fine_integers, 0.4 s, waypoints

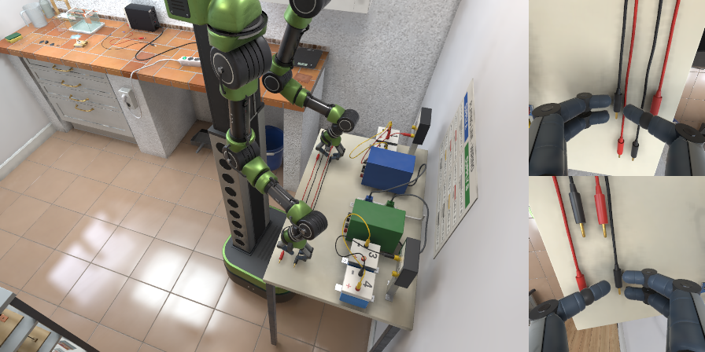R 301 -314 30, 11 2 -99, 98 14 11, 15, tips 0 -17 129, 12 15 131, -12 16 130. L 226 210 29, 9 0 -100, -99 -12 -9, 15, tips 0 16 130, 12 -15 130, -12 -16 131. Base. Camera 531 -876 1180, -34 56 -76, 87 48 -4
30149,-31441,2952,20160,23184,1317,1513,0,-1654,12926,1151,1537,13065,-1152,1602,13032,22580,21021,2892,-23050,20356,-1076,1513,0,1650,12956,1151,-1538,13034,-1151,-1609,13062,0,0,0

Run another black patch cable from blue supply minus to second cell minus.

30225,-31430,2366,20125,23306,1128,1470,0,-1648,12932,1151,1589,13040,-1152,1611,13025,22612,21276,2332,-23238,20281,-760,1512,0,1643,12962,1152,-1615,13115,-1152,-1554,13044,19,1,4
